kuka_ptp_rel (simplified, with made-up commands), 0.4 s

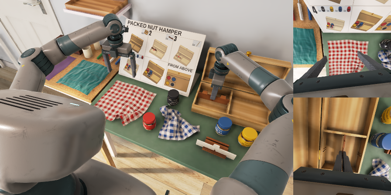R joints 86 31 -89 72 -94 88 -44, 732 -236 836, 0 -1 -100, -100 8 0, 4. L joints 86 36 -75 85 85 -102 49, 683 235 927, 0 0 -100, 0 -100 0, 128. Torso joints 625. Base. Camera 28 -169 1569, 61 26 -75, 33 -94 -5

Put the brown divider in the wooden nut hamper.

R: PTP_REL {A1 -0.79, A2 -0.12, A3 -0.21, A4 -0.33, A5 -0.45, A6 -0.81, A7 -0.16}
R: GRIP(0.0)
